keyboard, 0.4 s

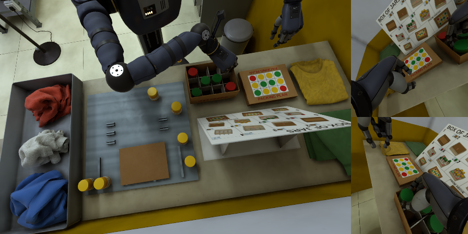R 198 638 431, 24 94 26, 79 -4 -61, 24, tips 16 19 124, 14 71 125, 7 45 63, -10 43 56, -22 42 51. L 383 580 495, 0 100 0, -16 0 99, 13, tips 15 -27 124, 15 -66 125, 7 -44 74, -10 -40 66, -22 -39 59. Base. Camera 733, -5 96 28, 100 6 0

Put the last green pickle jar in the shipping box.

R> f19 x15 thumb -1 -1 0
